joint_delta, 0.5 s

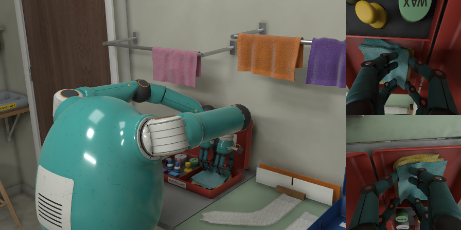R joints 93 26 -93 56 100 -69 -133, 566 -51 49, 0 4 -100, -100 0 0, 21, tips 0 -20 145, 12 18 146, -12 18 146. L joints 100 21 -107 52 -65 63 44, 569 30 51, 0 -4 -100, 100 -1 0, 21, tips 0 20 145, 12 -18 147, -12 -18 146. Torso joints 478. Base. Camera -817 -1037 846, 70 64 -31, 67 -74 -4

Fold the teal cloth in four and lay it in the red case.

R527522493532520491511504t500497500i500502500m500502500 L525522505533505514512504t500502500i500498500m500497500
